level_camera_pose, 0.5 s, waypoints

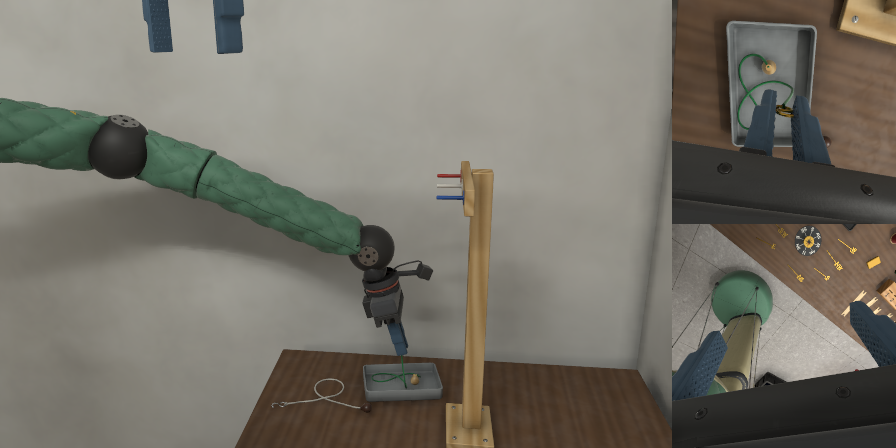R -129 6 576, 0 100 0, 67 0 -74, 110. L 111 593 1072, 27 96 -4, -16 0 -99, 15. Camera 693, -1 30 95, 100 3 0
R468501394500600500567500426110 L528648518527596496484500401015

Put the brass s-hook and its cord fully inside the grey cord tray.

R468502394500600500567500426110 L522666521527596496484500401012
